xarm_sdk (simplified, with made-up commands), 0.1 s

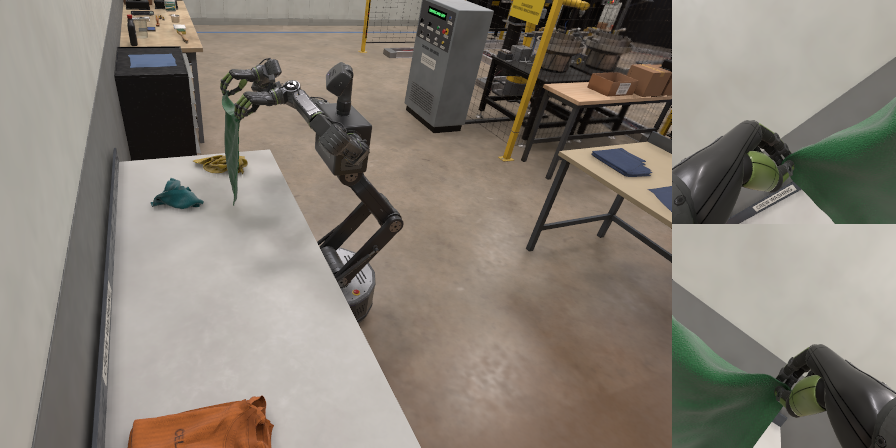R 518 -101 1303, 61 2 -79, 79 2 61, 2, tips 16 43 122, 21 60 126, 4 60 126, -12 53 122, -28 55 109. L 510 142 1301, 61 2 -79, -79 -2 -61, 0, tips 19 -44 122, 22 -61 126, 4 -57 124, -12 -54 122, -28 -55 109. Base. Camera 803 1807 2001, -33 -75 -58, -93 35 8
right.set_servo_cartesian([517.6, -101.2, 1302.7, 142.4, -0.2, 91.5])
right.set_gripper_position(15)
right.move_thumb(16.5, 43.2, 122.0)
right.move_index(21.5, 60.1, 126.1)
right.move_middle(3.7, 59.8, 125.6)
right.move_ring(-12.5, 52.8, 121.5)
right.move_little(-27.5, 54.8, 109.4)
left.set_servo_cartesian([509.6, 141.9, 1301.0, -142.3, 0.1, -88.5])
left.set_gripper_position(0)
left.move_thumb(19.0, -44.5, 121.7)
left.move_index(21.7, -60.7, 125.9)
left.move_middle(4.0, -57.4, 124.5)
left.move_ring(-12.1, -53.5, 122.0)
left.move_little(-27.7, -55.4, 109.4)
base.move(0.0, 0.0, 0.0)

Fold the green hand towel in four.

right.set_servo_cartesian([514.4, -103.0, 1337.1, 140.3, -0.1, 90.5])
right.set_gripper_position(0)
right.move_thumb(17.6, 56.9, 115.5)
right.move_index(20.4, 46.3, 121.3)
right.move_middle(4.4, 53.0, 122.4)
right.move_little(-27.4, 55.6, 109.4)
left.set_servo_cartesian([510.6, 140.1, 1335.3, -140.3, 0.1, -89.5])
left.move_thumb(17.2, -54.6, 117.6)
left.move_index(20.3, -48.7, 121.2)
left.move_middle(4.5, -54.3, 123.0)
left.move_ring(-12.1, -54.3, 122.0)
left.move_little(-27.6, -56.3, 109.4)
